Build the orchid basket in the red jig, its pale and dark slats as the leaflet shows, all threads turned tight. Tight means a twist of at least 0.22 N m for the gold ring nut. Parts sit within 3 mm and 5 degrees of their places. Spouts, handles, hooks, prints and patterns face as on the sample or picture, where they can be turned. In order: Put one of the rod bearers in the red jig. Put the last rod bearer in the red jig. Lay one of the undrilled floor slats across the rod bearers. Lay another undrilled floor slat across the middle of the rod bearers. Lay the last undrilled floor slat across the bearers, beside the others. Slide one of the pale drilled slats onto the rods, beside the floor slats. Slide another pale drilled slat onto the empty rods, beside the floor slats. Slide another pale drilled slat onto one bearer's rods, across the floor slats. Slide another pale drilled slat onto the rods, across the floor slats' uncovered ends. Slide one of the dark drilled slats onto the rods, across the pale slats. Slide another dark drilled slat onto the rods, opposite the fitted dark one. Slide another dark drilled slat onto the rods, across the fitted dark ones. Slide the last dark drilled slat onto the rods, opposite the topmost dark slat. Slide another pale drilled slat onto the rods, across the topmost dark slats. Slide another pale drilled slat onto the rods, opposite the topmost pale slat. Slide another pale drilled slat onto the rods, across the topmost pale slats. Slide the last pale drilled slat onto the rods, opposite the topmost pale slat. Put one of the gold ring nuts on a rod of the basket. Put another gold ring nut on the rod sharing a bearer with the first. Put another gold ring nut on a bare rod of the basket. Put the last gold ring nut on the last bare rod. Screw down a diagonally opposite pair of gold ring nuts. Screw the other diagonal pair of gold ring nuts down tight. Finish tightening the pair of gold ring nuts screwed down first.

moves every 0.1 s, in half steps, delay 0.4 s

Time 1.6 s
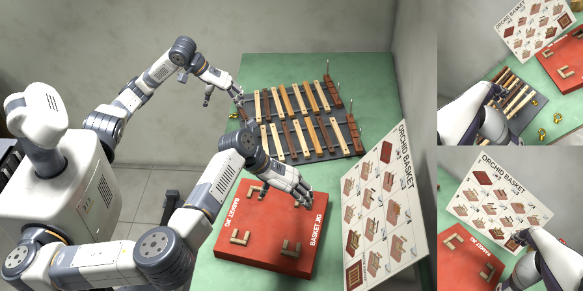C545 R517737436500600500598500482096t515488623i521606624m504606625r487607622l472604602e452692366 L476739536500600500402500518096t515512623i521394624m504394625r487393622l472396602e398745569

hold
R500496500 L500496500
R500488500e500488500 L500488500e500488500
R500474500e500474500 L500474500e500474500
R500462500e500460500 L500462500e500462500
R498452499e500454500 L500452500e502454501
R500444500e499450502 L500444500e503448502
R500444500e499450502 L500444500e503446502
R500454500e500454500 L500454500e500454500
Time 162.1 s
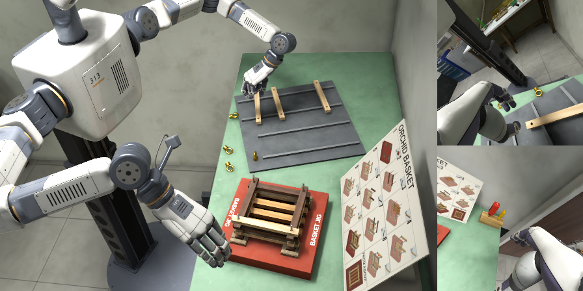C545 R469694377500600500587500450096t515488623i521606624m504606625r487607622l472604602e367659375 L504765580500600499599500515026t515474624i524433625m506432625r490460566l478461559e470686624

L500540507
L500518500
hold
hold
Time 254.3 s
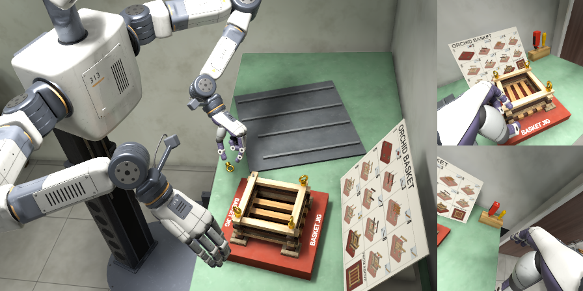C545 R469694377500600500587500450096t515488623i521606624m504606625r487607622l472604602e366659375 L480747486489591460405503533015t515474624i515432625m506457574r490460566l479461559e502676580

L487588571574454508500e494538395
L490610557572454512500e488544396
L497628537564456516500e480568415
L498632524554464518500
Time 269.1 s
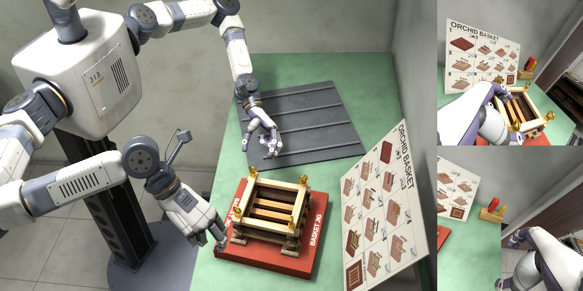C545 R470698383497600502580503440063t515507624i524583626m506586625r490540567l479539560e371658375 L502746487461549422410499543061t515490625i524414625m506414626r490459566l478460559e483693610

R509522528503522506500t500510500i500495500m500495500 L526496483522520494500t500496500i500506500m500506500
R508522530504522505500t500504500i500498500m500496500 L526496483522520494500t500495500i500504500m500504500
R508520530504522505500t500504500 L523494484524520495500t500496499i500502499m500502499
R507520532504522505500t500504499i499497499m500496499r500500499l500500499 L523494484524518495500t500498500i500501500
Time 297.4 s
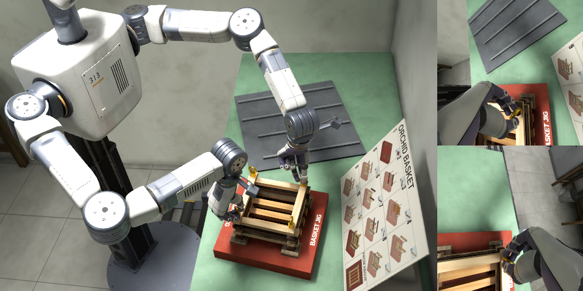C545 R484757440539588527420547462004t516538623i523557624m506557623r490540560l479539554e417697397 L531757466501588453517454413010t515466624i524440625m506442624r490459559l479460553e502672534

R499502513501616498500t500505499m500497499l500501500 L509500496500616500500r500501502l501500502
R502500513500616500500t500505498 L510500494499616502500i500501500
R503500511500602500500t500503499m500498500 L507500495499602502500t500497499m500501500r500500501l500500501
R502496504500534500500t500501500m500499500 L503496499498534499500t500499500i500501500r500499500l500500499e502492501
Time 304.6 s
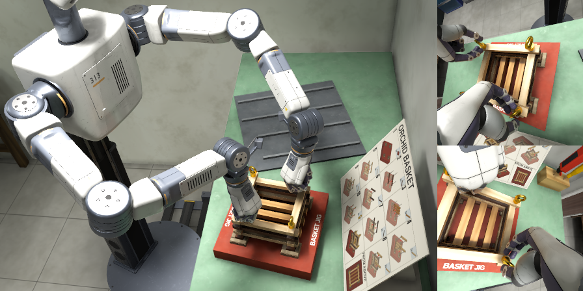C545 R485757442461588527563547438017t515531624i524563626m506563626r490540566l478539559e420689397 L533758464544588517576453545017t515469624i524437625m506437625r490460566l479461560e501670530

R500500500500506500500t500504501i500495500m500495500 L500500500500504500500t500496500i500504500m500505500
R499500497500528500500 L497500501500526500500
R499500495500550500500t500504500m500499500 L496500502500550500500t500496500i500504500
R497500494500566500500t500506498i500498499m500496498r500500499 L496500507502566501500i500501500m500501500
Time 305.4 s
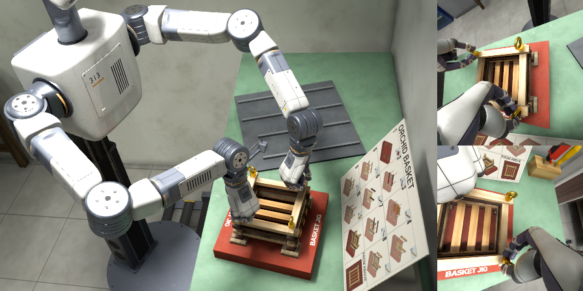C545 R485757442467588533552546428012t515533625i524558626m506562627r490540566l478539559e420690398 L532757464546588510582453532011t515467624i524440625m506442625r490460566l479461560e501670530

R495500497500570500500t501511497i500498500m500490497l501500498 L499502506500572500500r500500497l501499498
R494500499500570500500t501513496i500497499m500490496r500500497l500500498 L500502507500570500500m500503499l501500498
R494502499502570501500r500500497l500500498 L503502506500570500500r500500497l500500498
R496502500503570499500t501512496l500500498 L503502506500570500500
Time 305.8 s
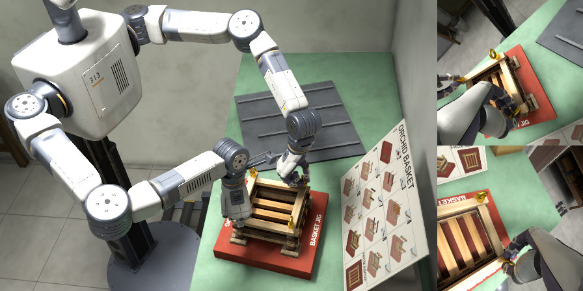C545 R485757441488588545509546412009t515535624i523555624m506562626r490540563l479539557e419692397 L532757464545588485587453486007t515464624i524440625m506445623r490460563l479461557e501671531

R496500500501570498500t501511496i499499499r500501498l500501498 L504502505500570500500r500499497l500500498
R495500501500570500500 L503502506500570500500t501489496r500499497l500499498
R494500503502572501500 L506502506498570499500i499506498m500502499l500499498
R495500504503572499500i500498500r500501499l500501499e495514501 L506502506498570499500t501490497i499507498r500499498l500499498e501492503
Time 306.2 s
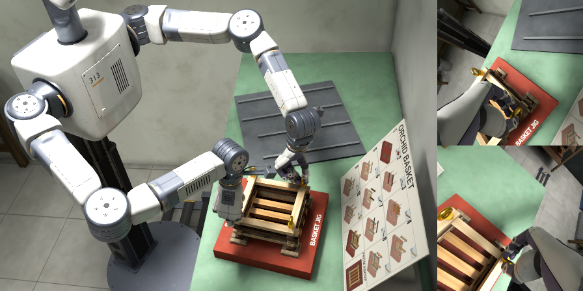C545 R484757441510588546468546417008t515535624i523554624m506562626r490540559l479539554e418695398 L531757465532588467571454447007t515465624i524440625m506446624r490460560l479460555e502672533

R495500504501570498500t501515495i500496499m499488495e491524504 L507502504498570499500
R495500504501570498500t501517494i499495498m499487495r500501499l500501499 L507502504500570500500
R497500505501570498500t500516494r499501499 L507502504500572500500t501489497i499506498r499498499l500499499
R497500505501570498500t500515495i499496499m500488495 L508502502500570500500
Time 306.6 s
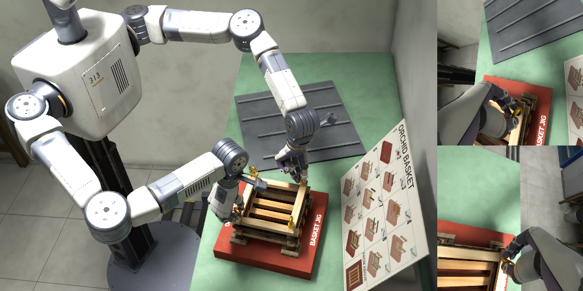C545 R484757440529589536433546441008t516535624i523555624m506562626r490541558l478540552e417698398 L531757466514588455540454421007t515465624i524440625m506446623r490459557l478459552e502672533

R499500506501570498500r500501499 L508502502498570499500t501490497i499505498m499501500
R499500506501570498500 L509502501498570499500
R500500507501572498500t500514495r500501499 L509502501498572499500t501491497
R500502507501570498500t500513496i500498499m499489496 L507502500499570502500m501500500
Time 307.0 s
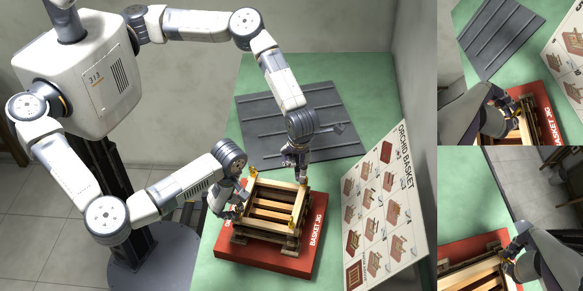C545 R483757440541589521416546473008t516536624i523554624m506562626r490542557l478542551e416702399 L531757466494589454505454411007t515465624i524441625m507446623r490458556l478459551e502671533

R500502507499570497500t500511496 L507502500499570502500
R500502507499570497500i500499499m500490496 L508502498500570500500i499506498m500500499
R503500506498570499500t500510497 L508502498500570500500t501490497m499501499
R503500506500570500500t500512496 L506502497500570500500
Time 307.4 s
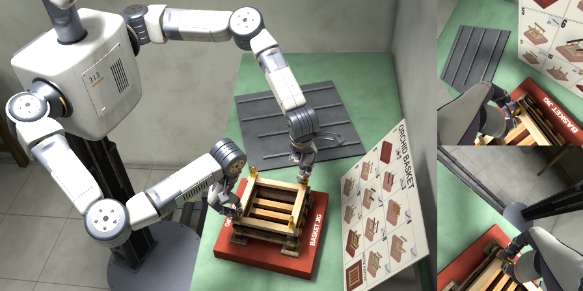C545 R482757441546589497413546520008t516535624i523554624m506562626r490543556l478542551e415705400 L532757467472588463459454422007t515465624i524440625m506446624r490457556l478458550e502671534

R504500505500570500500t499510497i500499500m499491496 L506502497499570502500t501488496i498507497m500502499
R504502505499570497500 L506502494499570502500
R504502505498570499500m499490496 L506502494499570502500t501487496i498508498
R504502505498570499500 L504502493500570500500
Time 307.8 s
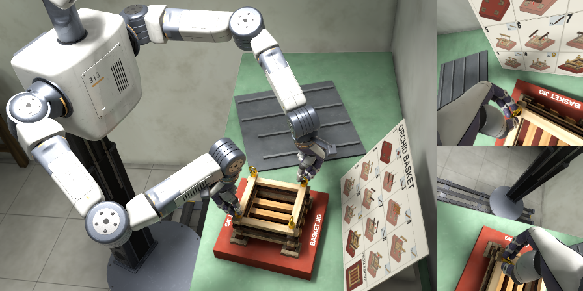C545 R482757442540588476432546556009t516535624i523555624m507562626r490543556l478542551e414709401 L532758467458588480428454449007t515465624i524440625m506446623r490457556l478458550e502672535

R506500506498572499500t500512496i499498499 L503502495500570500500e500500500
R507500504498570499500t500511497i500499500 L501502494499570502500
R507500504500566500500 L501502494499566502500
R503500502500544500500i500499500 L500502496499544502500t501489497i499507498
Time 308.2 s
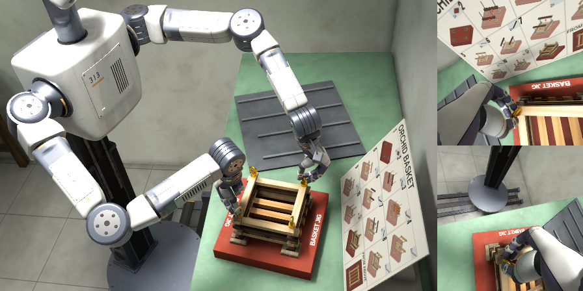C545 R482758442525588461465546581009t515535624i523555624m506562626r490543556l478542551e413711403 L533757467453588501412453487007t515465624i524440625m506446623r490457556l478458550e502673535

Rt500510497 Lt501490497m500502500
Rt500509498m500491497 Li499506498
R501500498498500499500t500508498m500492497 Lt501491497m500501500
Rt500507498i499500500r500500501 Lt500492498i499505498
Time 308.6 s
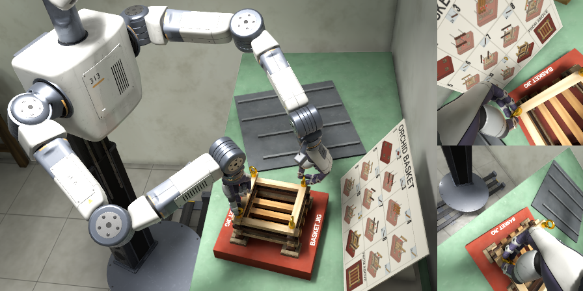C545 R482757443507588454500546589009t515535624i523555624m506562626r490543556l478542551e413714404 L534757467457588519414454523007t515465624i524440626m506446623r490457556l478458550e502673535

R499502497498490499500t500504499i499500500m500496499r500500501 L499502502502490501500t500496499i500502499m500501500
R498502496498470499500t500500499i501500500m499500500r500500499 L498502503502472501500t500499500i500500501m500501500
R496498495499452502500t500498500i501502500m500502500r500500499 L500498504502452501500t500502500i500498500m500498500
R496492495499438502500t499496500i500504500m500505500 L499492506500438500500t500504500i500495500m500496500
R495482493499422502500 L496482507500422500500
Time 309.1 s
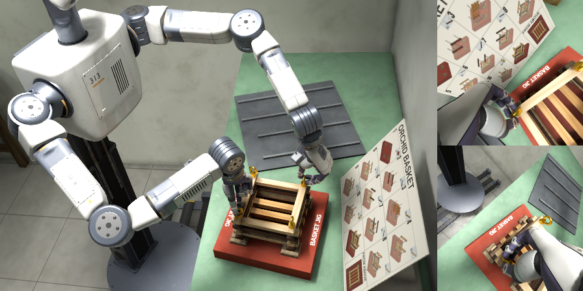C545 R482757443504588453508546588009t515535625i523555624m506562627r490543556l478542551e413715404 L534757467459588523417454530007t515465624i524441626m506446624r490457556l478458550e502674535

R494472490500404500500t500497500m500502500 L496472507500404500500i500497500m500497500
R495466488500388500500i500499499 L493466508500388500500e500468500
R496470486500378500500 L490470506500378500500
R501480487499372502500i500498499 L488478505500372500500m500499499r500501501l500500501
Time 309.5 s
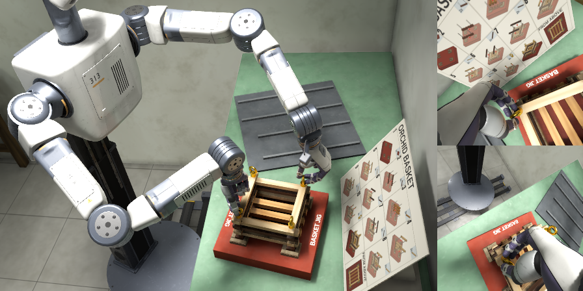C545 R482757442516588456484547587014t515533624i524558625m506564627r490543556l478542551e413713403 L533757467454588511412453506011t515467625i524439625m506444624r490457556l478458550e502673535

R503492488499372502500i500501500m500499499r500499502l500499502 L487492502502372501500m500498500r500502504l500502504
R506498490499370502500i500503501m500498499r500499503l500499503 L490498501502370501500i500501500m500497501l501503504
R508500491500370500500m500498499r500498507l501497504e511452485 L490500497502370501500r500502506l501501503
R509500492500370500500l501499505 L489500496500370500500r500500504l501502503
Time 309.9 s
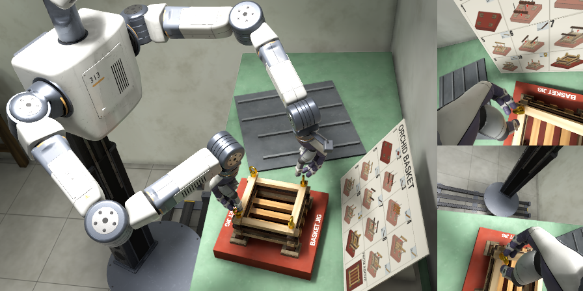C545 R482751441542588477431547555018t515530624i523560624m506566627r490543556l478542551e414706400 L532751467458588478429453448016t515470624i524436625m506440624r490457556l478458550e503667536

R511500493499370502500i500501500m500499500 L488500493500370500500r500500504l501501503e499500490
R514500496499370502500m500499500r500500502l500500503 L492500491500370500500r500499503l501501503e498498487
R513500501499370502500r500500502 L495500488500370500500r500500502e496494486
R512510503500378500500r500500502l500500502 L497510489500378500500r500500502l500500501e497502489
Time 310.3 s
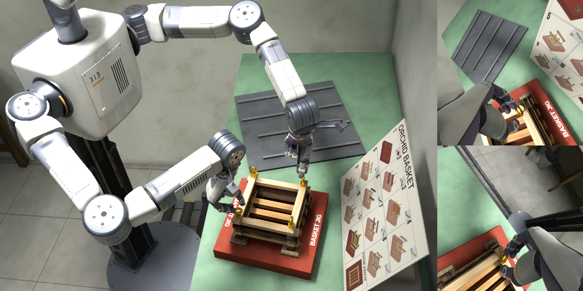C545 R483750441545588516413547483018t515530624i523562625m506565626r490541559l478540554e416698397 L531750466489588454494454412018t515470624i524437625m506438625r490459560l478461554e502667535

R510526503500392500500r500500502 L499526490500392500500l500500501e497512489
R508538502500424500500 L499538495500424500500r500501501e499524490
R503536502500468500500 L501538498500468500500l500499501
R499526502500500500500 L501526503500500500500
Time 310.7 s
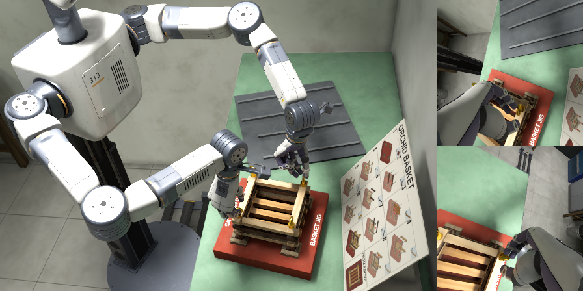C545 R484750441521588542449547428018t515530624i523563625m506564626r490540564l478539558e418691397 L531750465524588460557454432018t515470624i524437625m506437625r490459564l479462558e502667533

R499512502 L500512500500508500500
hold
hold
hold
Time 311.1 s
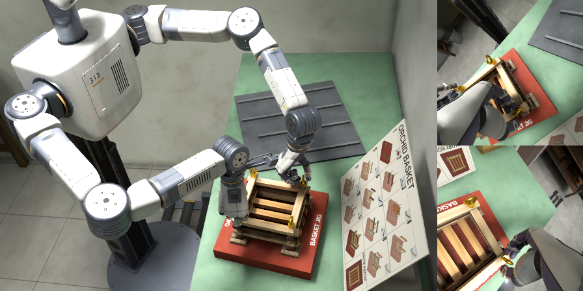C545 R485756441492588546502546411018t515530624i523563625m506563625r490540566l478539559e419691397 L531756464543588482586454479018t515470624i524437625m506437625r490460566l478461559e501670531

R501502498500504500500t500505500i500496500m500495500 L502500501500504500500t500495500i500505500m500504501
R497502498500526500500 L502500504500526500500
R495500497500550500500t500505500i500496500 L501500505500550500500t500497500i500503500m500502500
R492500498500564500500t500505499i500499500m500498499 L502500508500566500500t501495499i499503499m500502499
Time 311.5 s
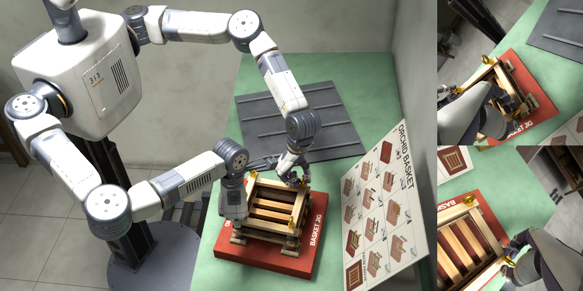C545 R485757441493588546499546411018t515530624i523563625m506563625r490540566l478539559e419692397 L531758464543588481585454476018t515470624i524437625m506437625r490460566l478461559e501671531

R494500499500568500500t501513495i499496498m500495497r500500498l501500498 L502502508500568500500t501489497i499505498m500503498r500500497l501500498
R494502499502568501500t502520492i499492497m499491495r500500497 L503502506500568500500t501486495i499506497m500505497
R494500499502568501500t502516494i499494498l501500497 L504502505500568500500i499507498r500500497l501499497
R494500499500568500500t502517493i499493497m499489495r500500497 L502502504500568500500t501487496i499509498m500503499r500500497
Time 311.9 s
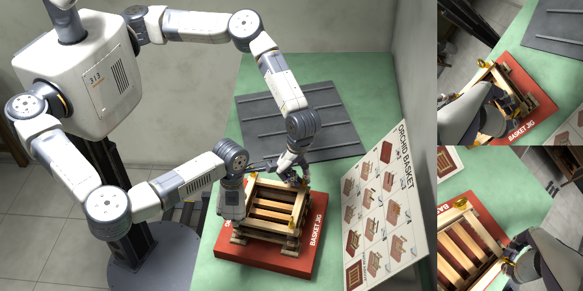C545 R485758441501588547485546413011t515533625i523559625m506559626r490540566l478539559e419693397 L531758464539588474580454463011t515467625i524440626m506441626r490460566l478461559e501671532

R493500500500568500500t502519492i499493497r500500497l501500498 L504502505500568500500i499510497l501500498
R492498502500568500500i499493497m500489495r500500497l500500498 L504502505500568500500m500503499r500500497l500500498
R494498503501568498500r500500497l500500498 L507502504498568499500t501488496i498507497m500502499l500500498
R495500504501570498500t502518493l500500498 L507500504498568499500t501489497i498506498m500501500r500499497l500500498
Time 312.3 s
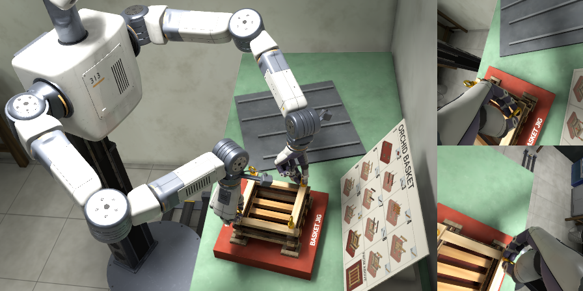C545 R484758441521588542448546428005t516538623i523556624m506559625r490540563l479539557e418696398 L531758465523588460556454431007t515464624i524440625m506444623r490460563l479460557e502672533

R495500504501570498500t501517493i499494498r500501497l500501498 L505500503497568501500t501491497i499505498m500500501r500499497l500499498e502494504
R495500504501570498500t501516494m499490495l500501498 L505500503500570500500i499506498l500499498
R497500505501568498500t501515494i499495498l500501498 L506502501500568500500t501492497i499505498r500499498l500499498
R499500506501568498500t501514495m499490496r499501499 L506502501500568500500t501493498i499505499m500499500
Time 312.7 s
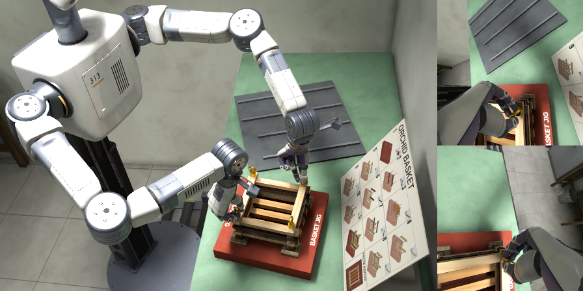C545 R484758440537589528422546458004t516538623i523556624m506558625r490540560l479540555e417699398 L531758466503589454520454413006t515465624i524441625m506445623r490460560l479460554e502672533

R498500508501568498500t501513495m500491496l500501499 L506502501497568501500t500493498r500498499
R499500509501568498500r499501499 L506502501497568501500t500491497i499506498m500500499
R499500509501568498500i499496499r500502499 L507502500500568500500
R500500507501568498500 L508502498500570500500
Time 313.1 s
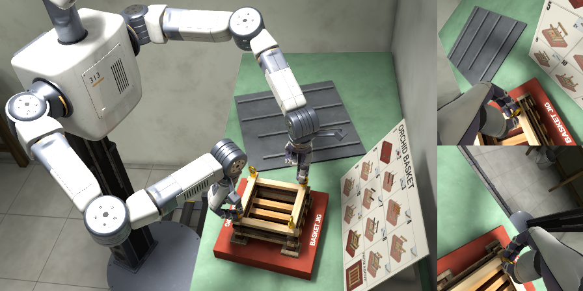C545 R483758440546588508411546498005t515538623i523556624m506559625r491541557l479541552e415702399 L531758467482589457479454414007t515465624i524440625m506445624r490459557l478459552e502671534

R502500508500568500500t501515494i499495498m499490495 L506500497499568502500t500488497i499506498m500501500
R502500508498570499500 L505500499499568502500t501487496i499508498m500502500
R504500509498566499500 L506502497499566502500
R503500506499552497500t502517494 L505502499498552499500t500488496i498508498
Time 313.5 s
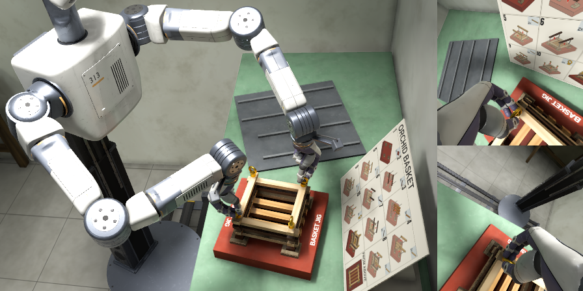C545 R482758441545588487419546537005t515537623i523556624m507559625r490542556l478542551e415705399 L532758467465588469444454432008t515465624i524441625m506445623r490457556l478459551e502671534

R502500504501536498500t502519493m499489495 L503502499498536499500t499490497i499506498m499500500
R503500502499526497500i499495498 L503502499499526502500t499492497i499505498m500499500
R503500502498522499500m499488495 L503502499499522502500t498494498m500498500
R502500501500496500500t503519493i499496499 L502500501500496500500i499504499m500498501r499500501
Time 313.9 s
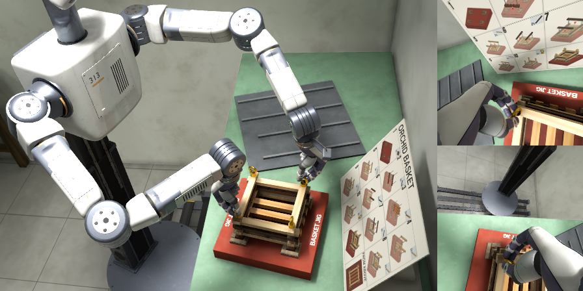C545 R482758441535588469444546568005t515536623i523555623m506559624r490543556l478542551e414707401 L533758467454588488419453463007t516465624i524440626m506446623r490457556l478459551e502672534

Ll500500501
hold
hold
hold
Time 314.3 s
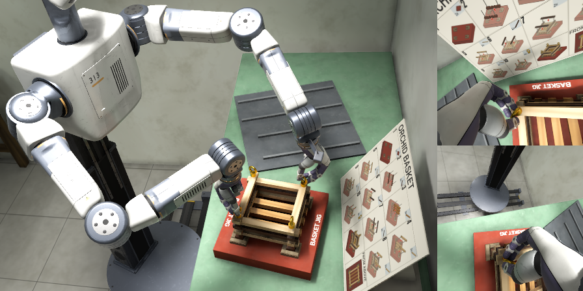C545 R482758442528588462459546579005t515537624i523554623m506559624r490543556l478542551e414709401 L533758467453588498413454481008t516466624i524440625m506445623r490457556l478459551e502673535

Rt502514495m499491496 L501502503500504500500t499492498i500505498m500501499
Rt500505499i500499500m500497499 L502502501499522502500l501500500
Rt500499500i500501500m500501500 L502502501499544502500r500500499l501500499
Rt500497500i500503500m500503500 L503502499499558502500t498490497
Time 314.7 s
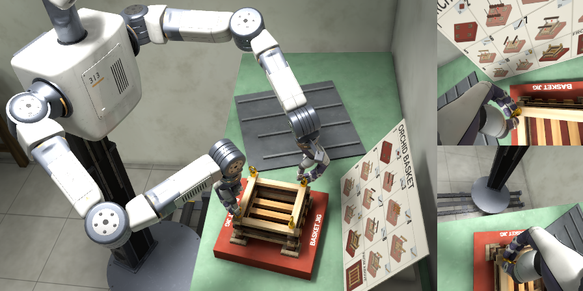C545 R482758442529589465455545577005t515537624i523555624m507559625r490543556l478542551e414708401 L533758467454589495414454477009t515466624i524440626m506444624r489457557l478459552e502672535

Rt500495500i500505500m500506500 L502502497499562502500i499506499
Rt500493500i500508501m500506500r500498503l501498502 L502502497499562502500
Ri501507501r500497504l501498505 L502502497499558502500i499506498m500501500
Rr500499505l500499504 L501504498500540500500r500499499
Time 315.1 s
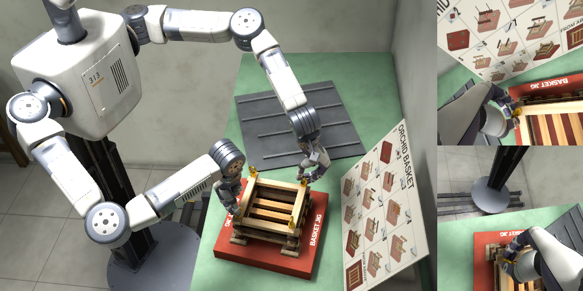C545 R482758442530589464455546577007t515535624i523556624m507559625r490543556l478542551e414708401 L533758467454588504412454493009t517466625i524440625m506445623r490457557l478459552e502673535

Rr500499503l500499503 Lt496491497i499505498m500499500
Rr500500502l500500502 Lt495491497
Rr500500502 L502500501500498500500
Rr500500502l500500502 Lr500500501
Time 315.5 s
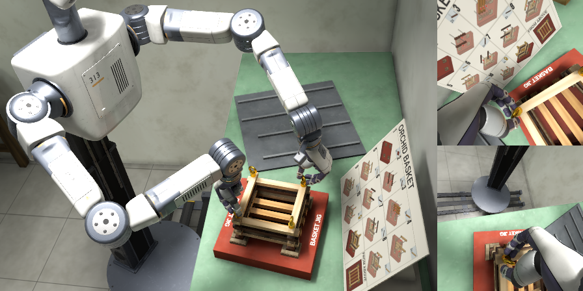C545 R482758442530588464455546577021t515529624i523564625m507565625r490541559l479540554e414708401 L534758467458588521416454527009t517467625i524440626m506445623r490457556l478459551e502674535

Rr500500502
Rr500500502l500500502
Rr500500502l501500502
R500500500500490500500r500500502 L501500503499492502500t497494498i500503499
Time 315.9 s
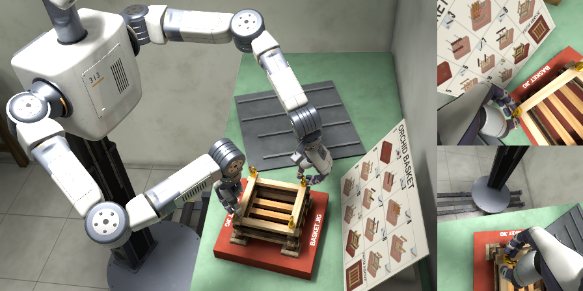C545 R482758442530588464455546577022t515528624i524565625m507566625r490541562l478539557e414708401 L534758467459589522416454530010t517467625i524440625m506444623r490457556l478459551e502674535

R498500499500464500500t501510498i499496499m500496499r500499500l501500499 L500502504501462503500t499499500i500501500
R499500497498442499500t500501500i500500501m499500500r500500501l501500500 L499502506501438503500t500502500i500498500m500498500
R503500502498446499500t501513496i499494498m499494498r500500499l500500499 L498502499501442503500t500504500i500496500m500496500
R508498507500462500500t499500501i501497501m500497501r500500501l500500501 L498502492499460502500t499496499i500501500m500498502r500503509l501502508
R508498509500470500500i501496500 L499502486500470500500t499489497i499505499m500501500r500503508l501502507
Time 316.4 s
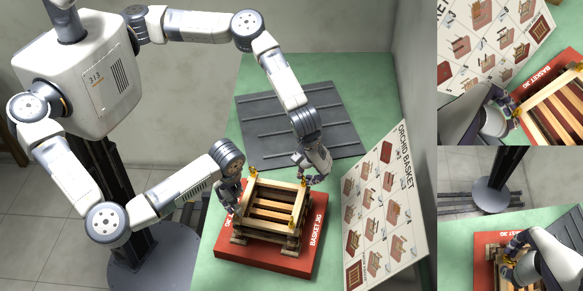C545 R482758442530589465454546576022t515528624i524565625m507566625r490541565l479539560e414708401 L534758467459589521416454528010t517467625i524440625m506444623r490457557l478459551e502674536

R506498510500466500500t499493502m501498501 L502500489500466500500t500484496i499508498m500505499r500501503l500501503
R501500505500456500500t500502499i499498499m500499499 L502500497502454501500t499500500i499500500m500499500r500500503l500500503
R498500499500440500500t502519493i498491497m499492496r500500498l500500498 L502498501500440500500t501497499i500501500m500501500r500500501l500500501
R495500493500418500500i498492497r500500497 L501500505500424500500t502491497i499503499m500504499r500500499l500500499
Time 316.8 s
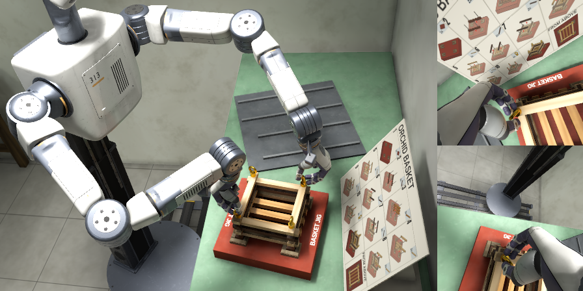C545 R483758442541588476432547557010t516536622i523561624m506561624r490540565l479539559e415706401 L533758466453588506412453498014t517469625i524438625m506441624r490458559l479460553e502674534

R494500490499400502500t501519493i499492497m500494497l501500497 L502500508500412500500t503487496i499506498m500506498l501500497
R493502489499392502500t501518494i498489496m500496499r500500497 L499500509502406501500r500500497
R495500488500390500500t502518494i498488496r500500497l501500498 L498500511502404501500t504486496r500500497l501499498
R498500487500392500500t502519493i498487496m500496499r500500497l500500498 L497500510500404500500m499507497l500499498e502496501
